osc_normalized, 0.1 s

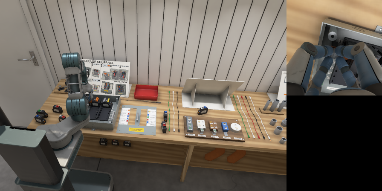R 519 0 873, 0 0 -100, -47 -88 0, 15, tips 0 -16 158, 16 0 158, 0 17 158, -17 0 158. Base. Camera -621 -589 1939, 76 9 -65, 13 -99 1

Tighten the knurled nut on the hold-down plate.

[0.000, 0.003, -0.001, 0.002, -0.001, -0.190, 0.85, 0.000, 0.000, 0.000, 0.000, 0.000, 0.000, 0.000, 0.000, 0.000, 0.008, 0.000, -0.003, 0.000, 0.000, 0.000]
